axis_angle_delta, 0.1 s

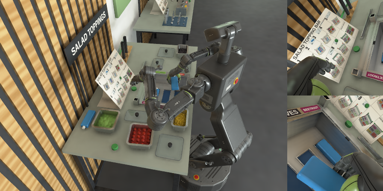R 390 -45 890, -6 -6 -100, 70 71 -9, 49, tips 15 15 124, 21 79 125, 4 79 126, -12 78 122, -27 73 109. L 362 339 1099, 1 0 -100, -99 14 -1, 96, tips 15 12 123, 21 -106 124, 4 -106 125, -13 -107 122, -28 -104 102. Base. Camera -432 1037 2019, 54 -49 -68, -70 -71 -5

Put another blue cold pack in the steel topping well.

right position: 0.0 0.0 0.0; gripper: 3.4; thumb: 0.1 3.2 -0.7; index: 0.0 -1.5 -0.3; middle: 0.1 -1.2 -0.3; ring: 0.0 -0.4 0.0; little: 0.0 0.1 0.0
left position: 0.0 0.0 0.0; rotation: 0.99 -0.10 -0.03 0.1
base: -1.6 4.4 -5.2
